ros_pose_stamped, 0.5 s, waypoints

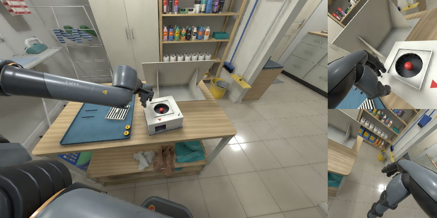R 380 -418 371, 1 0 -100, 100 1 1, 96, tips 17 -13 122, 29 106 123, 6 107 125, -18 107 121. L 516 212 137, 3 5 -100, -100 4 -3, 34, tips 17 -21 123, 26 -72 124, 6 -72 124, -13 -40 67. Base. Head 15 45. Camera 129 20 511, 68 18 -71, 25 -97 0
right_pose: {position: {x: 0.3804, y: -0.4184, z: 0.3715}, orientation: {x: 0.705, y: 0.709, z: 0.003, w: 0.003}}
right_gripper: {position: 0.0960}
right_thumb: {thumb_x: 0.0169, thumb_y: -0.0127, thumb_z: 0.1219}
right_index: {index_x: 0.0291, index_y: 0.1060, index_z: 0.1235}
right_middle: {middle_x: 0.0056, middle_y: 0.1070, middle_z: 0.1246}
right_ring: {ring_x: -0.0180, ring_y: 0.1068, ring_z: 0.1211}
left_pose: {position: {x: 0.5160, y: 0.2117, z: 0.1373}, orientation: {x: -0.691, y: 0.722, z: 0.009, w: 0.029}}
left_gripper: {position: 0.0344}
left_thumb: {thumb_x: 0.0169, thumb_y: -0.0212, thumb_z: 0.1233}
left_index: {index_x: 0.0258, index_y: -0.0718, index_z: 0.1245}
left_middle: {middle_x: 0.0056, middle_y: -0.0725, middle_z: 0.1244}
left_ring: {ring_x: -0.0131, ring_y: -0.0400, ring_z: 0.0666}
base: {forward: 0.0000, left: 0.0000, turn_left: 0.000}
head: {pan: 0.254, tilt: 0.790}

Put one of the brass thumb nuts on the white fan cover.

right_pose: {position: {x: 0.3804, y: -0.4186, z: 0.3715}, orientation: {x: 0.705, y: 0.709, z: 0.003, w: 0.003}}
right_thumb: {thumb_x: 0.0168, thumb_y: -0.0127, thumb_z: 0.1219}
right_index: {index_x: 0.0291, index_y: 0.1059, index_z: 0.1235}
left_pose: {position: {x: 0.4765, y: 0.2584, z: 0.1251}, orientation: {x: -0.446, y: 0.895, z: 0.011, w: 0.016}}
left_gripper: {position: 0.0343}
left_thumb: {thumb_x: 0.0170, thumb_y: -0.0212, thumb_z: 0.1233}
left_index: {index_x: 0.0257, index_y: -0.0719, index_z: 0.1245}
left_ring: {ring_x: -0.0131, ring_y: -0.0398, ring_z: 0.0672}
